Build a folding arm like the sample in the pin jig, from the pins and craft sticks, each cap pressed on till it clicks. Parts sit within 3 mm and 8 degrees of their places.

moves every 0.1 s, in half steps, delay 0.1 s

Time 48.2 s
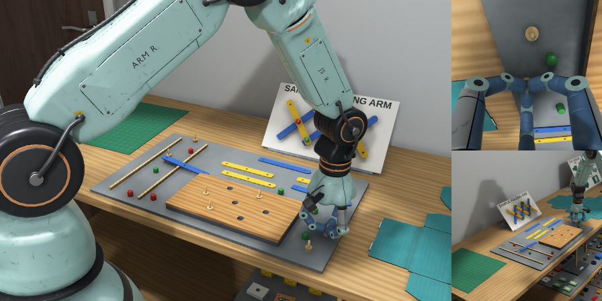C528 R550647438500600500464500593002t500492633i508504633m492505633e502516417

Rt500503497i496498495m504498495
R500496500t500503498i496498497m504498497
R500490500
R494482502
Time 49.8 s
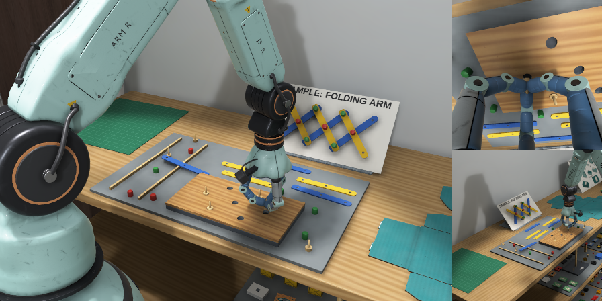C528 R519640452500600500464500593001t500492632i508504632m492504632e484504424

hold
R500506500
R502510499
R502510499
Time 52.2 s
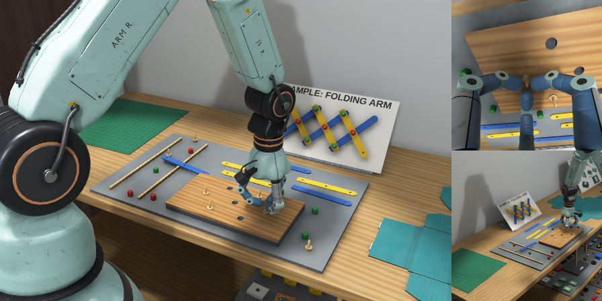C528 R520639452500600501464500593013t500485633i513507632m487507632e484504424

R550468435
R559488420498500501500
R561506419
R554516429
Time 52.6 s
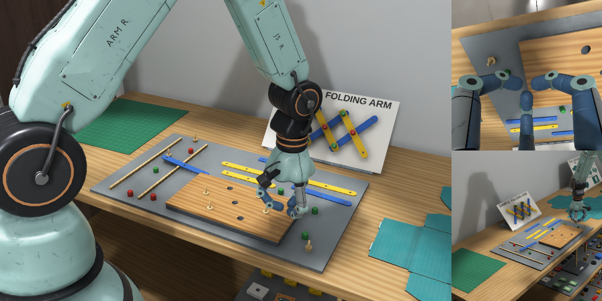C528 R531634437500600500464500593013t500485633i513507632m487507632e487500415

R540520448
R525524464
R514518482
hold
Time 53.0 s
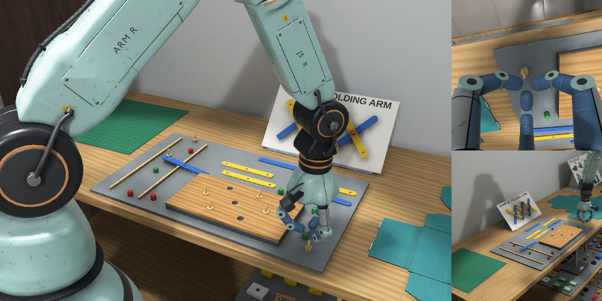C528 R538639427500600500464500593013t500485633i513507632m487507632e494503410

hold
hold
R500516500
R501530502
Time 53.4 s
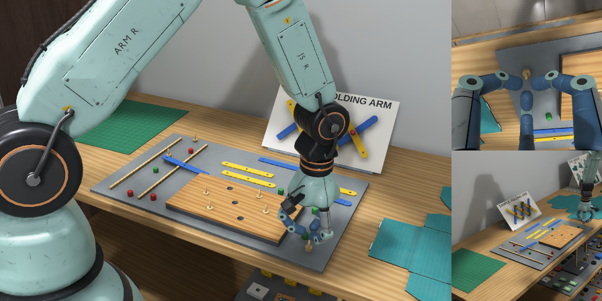C528 R539640426500600500464500593013t500485633i513507632m487507632e495504410

R501530502
R500526500
R500518500
R500512500
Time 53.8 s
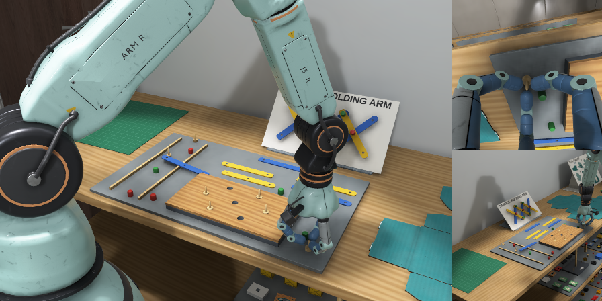C528 R539646426500600500464500593013t500485633i513507632m487507632e498508412

hold
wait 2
Rt500505500i496498500m504498500
hold
Rt500505500i496498500m504498500
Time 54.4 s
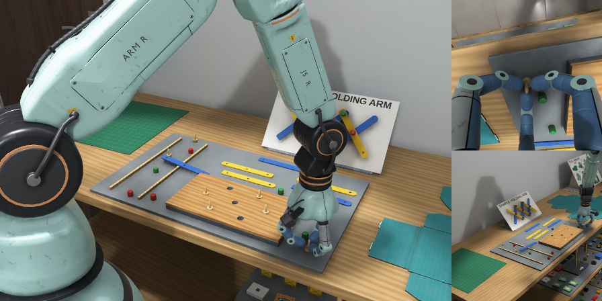C528 R539647427500600500464500593012t500486633i512507632m488507632e499509412

Rt500505500i496497500m504498500
Rt500505500i496497500m504498500
Rt500500499i499499499m501499499
Rt500502498i497498497m503498497
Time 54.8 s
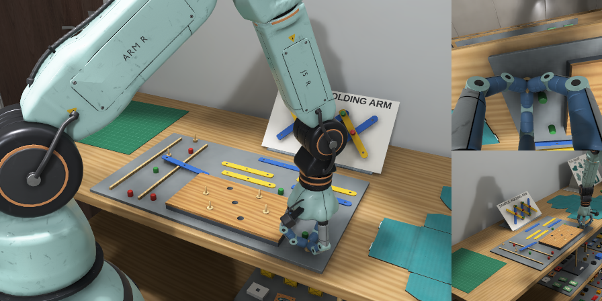C528 R539647427500600500464500593002t500492633i508505633m492505633e499509412

Rt500503497i496498496m504497496
R500496500
R498488501
R489482506
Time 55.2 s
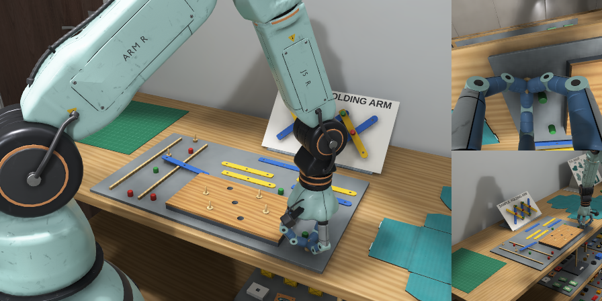C528 R539647427500600500464500593001t500492632i508504632m492504632e499509412

R477478513
R459476525
R437476540
R419480549
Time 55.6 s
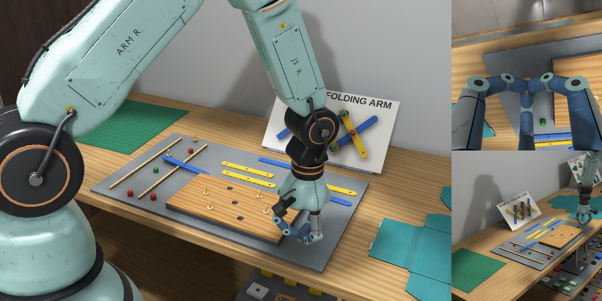C528 R534642430500600500464500593001t500492632i508504632m492504632e494504413

R408484555
R411490552
R420498548
R440504537
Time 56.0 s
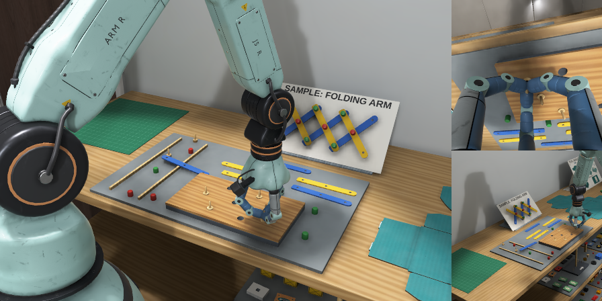C528 R515638441500600500464500593001t500492632i508504632m492504632e482499419

R460512524
R479512512
R492506506
hold
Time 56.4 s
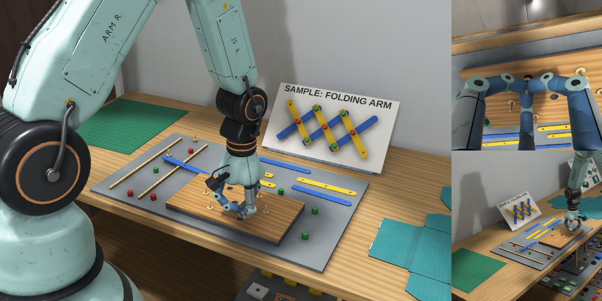C528 R505640447500600500464500593001t500492632i508504632m492504632e478499423

hold
hold
R502504499
R502508499502500499500
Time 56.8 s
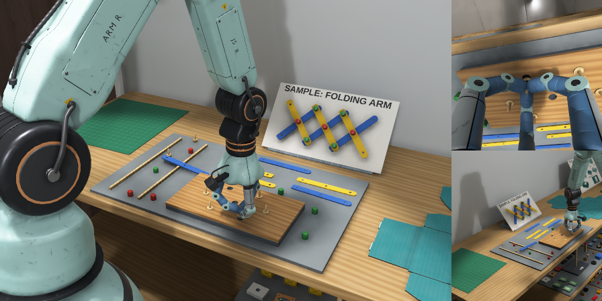C528 R505640447500600500464500593001t500492632i508504632m492504632e478499423

R502510499
R500512500
R500512500
R500510500
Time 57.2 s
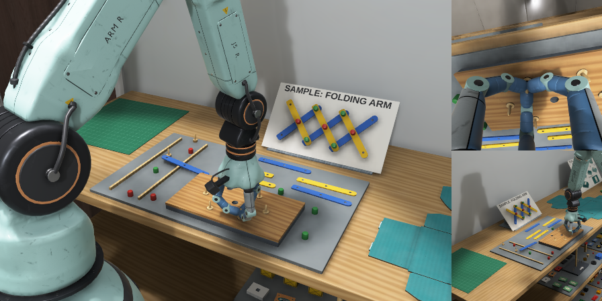C528 R505643447500600501464500593001t500492632i508504632m492504632e480500424

hold
hold
hold
Rt500502498i497499498m503499498
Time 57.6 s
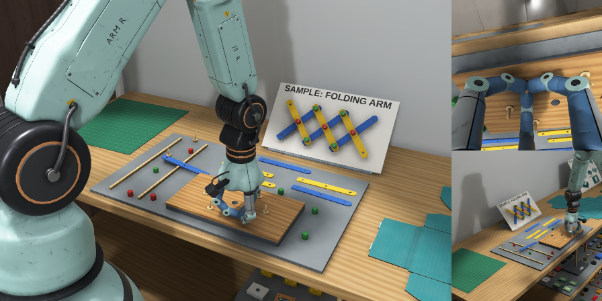C528 R505644447500600501464500593001t500492632i508504632m492504632e480501425

Rt500501499i499500499m501500499
Rt500499500i501500500m499500500
Rt500497500i503501500m497501500
Rt500495500i504502500m496502500
Rt500494500i505503500m495503500
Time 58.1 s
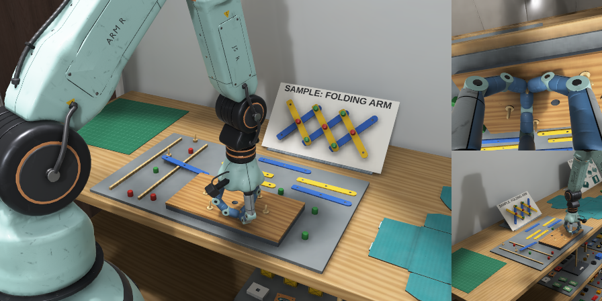C528 R505644447500600501464500593004t500491632i509505632m491505632e480501425

Ri503502500m497502500
Ri501501501m499501501
R500498500
hold
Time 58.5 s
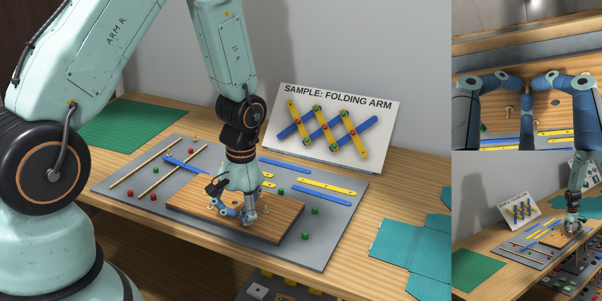C528 R505644447500600501464500593014t500485632i513508632m487508632e480501425

R500494500
R498480501
R496466508
R489464537
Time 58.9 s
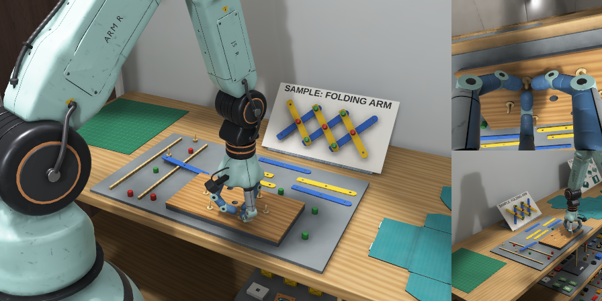C528 R505641447500600501464499593014t500485632i513508633m487508633e479500424

R478466571
R471476595
R468484602
R468490605
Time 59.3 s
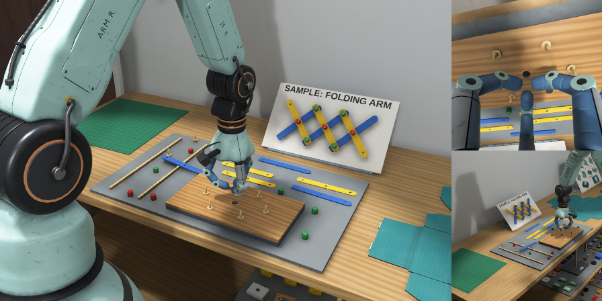C528 R500634463501600500464500593014t500485632i513508633m487508633e472497426

R468492605
R467494603
R466498606
R468500605
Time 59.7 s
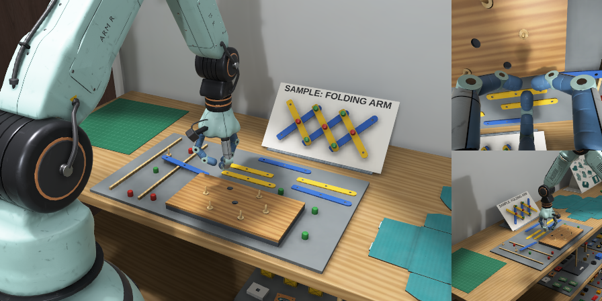C528 R493632486501600500464500593014t500485632i513508633m487508633e467502435

R468500605
R467502603
R466504606501500502500
R468506605
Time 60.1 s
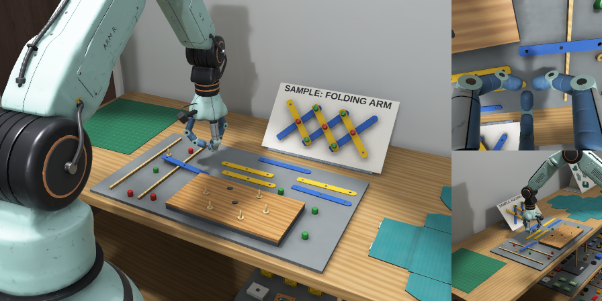C528 R486632509501600500464500593014t500485632i513508633m487508633e464512446

R468508605500500500500
R468512605
R467516603
R471518592
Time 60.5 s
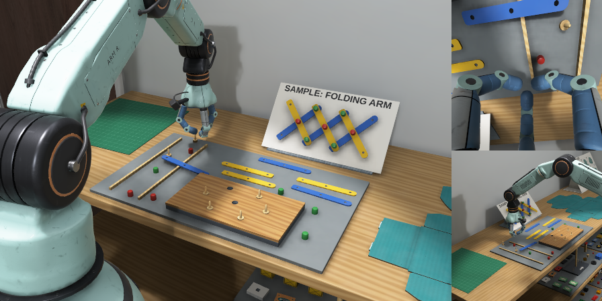C528 R479634532500600499464501593014t500485632i513508633m487508633e460528458

R477520577
R484522554
R491520530
R497512515
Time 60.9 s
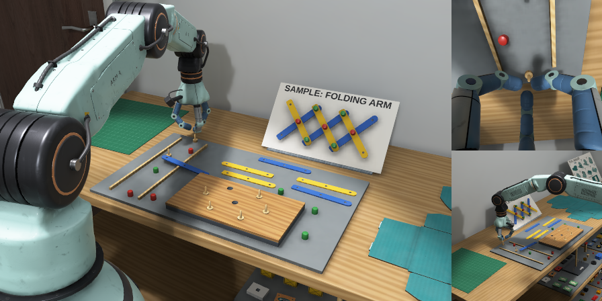C528 R474639547500600499464501593014t500485632i513508633m487508633e456549466

hold
hold
hold
hold
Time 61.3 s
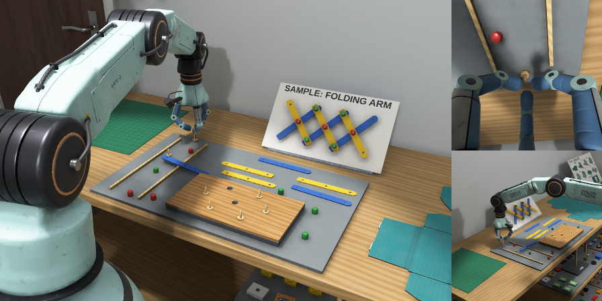C528 R474640548500600500464500593014t500485632i513508633m487508633e456552467

R504514499
R507528499
R504530499
R502526499
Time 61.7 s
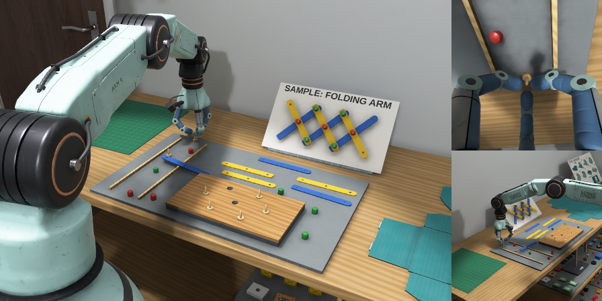C528 R475644548500600500464500593014t500485632i513508633m487508633e457554467

R500518500
R500512500
hold
R500502500
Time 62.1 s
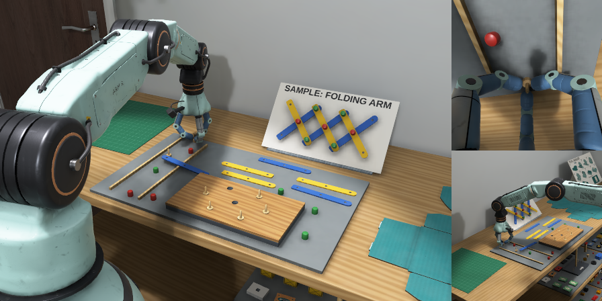C528 R475647548500600500464500593014t500485632i513508633m487508633e457557467

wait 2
Rt500505501i496497500m505497500
hold
Rt500505500i495497500m505497500
Rt500501499i498499499m502499499
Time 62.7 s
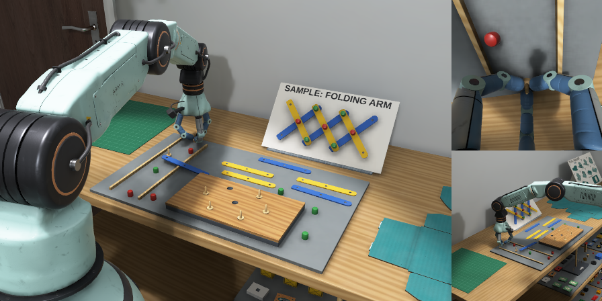C528 R475647548500600500464500593008t500488633i511506633m490506633e457557467

Rt500503497i495498496m504497496
Ri494497495m506497495
R500498500t500504497
R500492500
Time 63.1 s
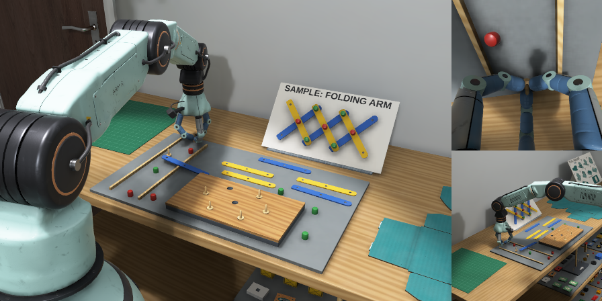C528 R475647548500600500464500593008t500488633i511506634m490506634e457557467

R502484496
R505480483
R512474467
R521474443
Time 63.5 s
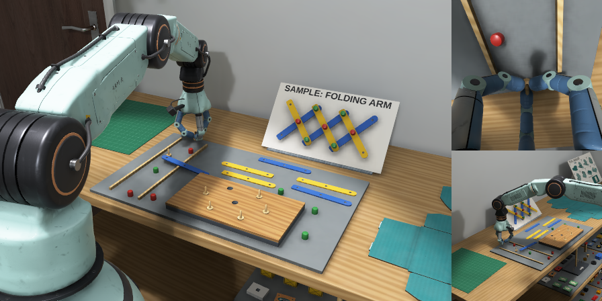C528 R475644546500600500464500593008t500488633i511506634m490506634e457552466

R529476418
R535480403
R535484396498500501500
R535490396
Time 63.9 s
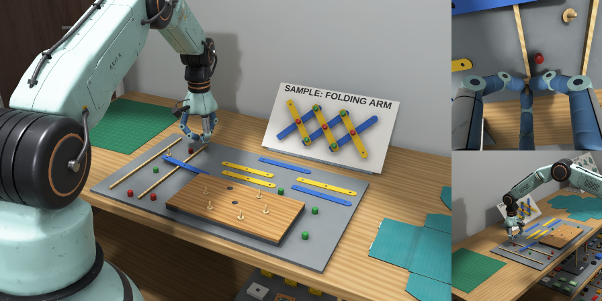C528 R481639530500600501464500593008t500488633i511506634m490506634e461531459

R536492395
R536496395
R535498396
R536500397
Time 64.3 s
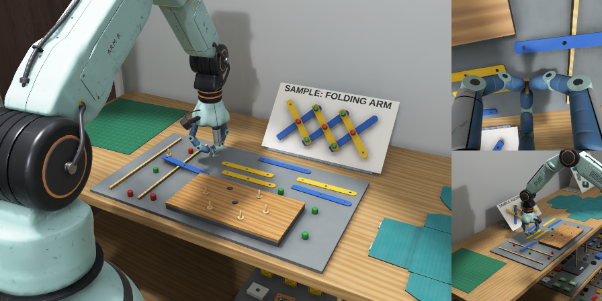C528 R489638507500600500464500593008t500488633i511506634m490506634e466515448

R534502399
R532506408
R527510422
R521512445
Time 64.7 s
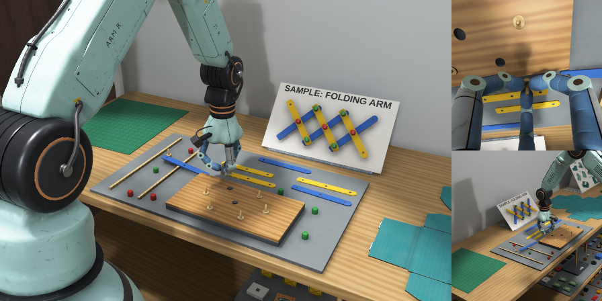C528 R496638485500600500464500593008t500488633i511506634m490506634e471507439

R512512467
R505508483
hold
hold
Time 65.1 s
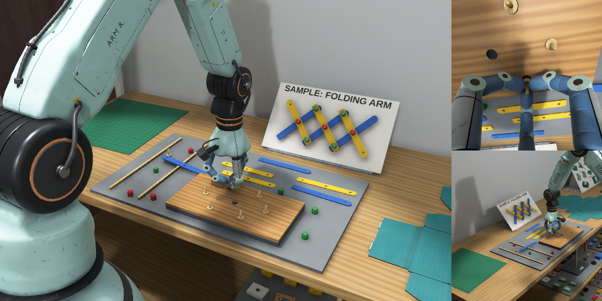C528 R500641476500600500464500593008t500488633i511506634m490506634e473506436

hold
R501504502
R501508502
R501510502
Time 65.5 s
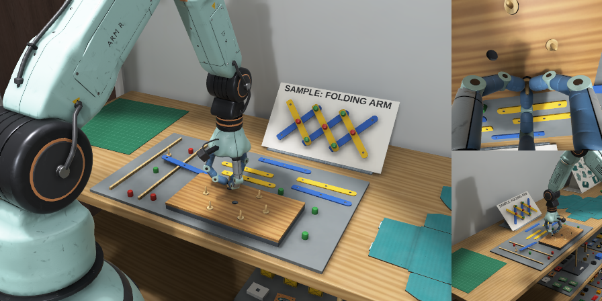C528 R500641476500600500464500593008t500488633i511506634m490506634e473506436

R500512500t500503498i494497495m507498495
R500510500
R500508500
R500506500
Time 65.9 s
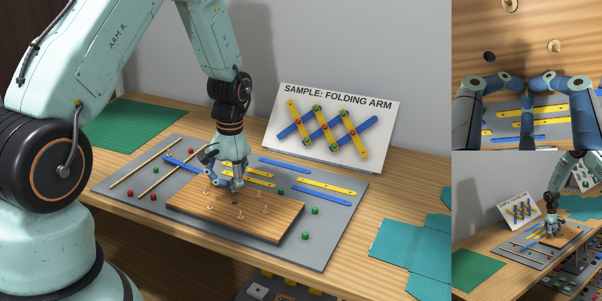C528 R500643477500600500464500593008t500488633i510506633m490507634e474508437

hold
hold
Ri495497496m505495495
Rt500503498i496498497m504497496
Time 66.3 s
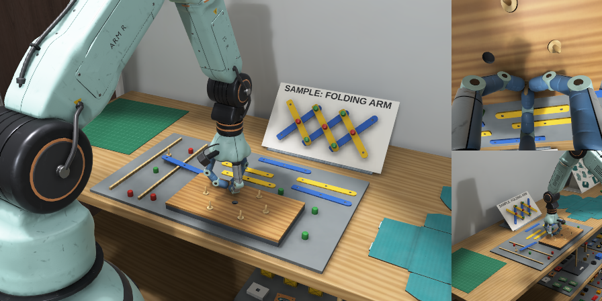C528 R500644477500600500464500593008t500488633i510506633m491507633e474509438

Rt500501499i499499499m501499499
Rt500499500i501501500m499501500
R500498500t500497500i503502500m497502500
Rt500496500
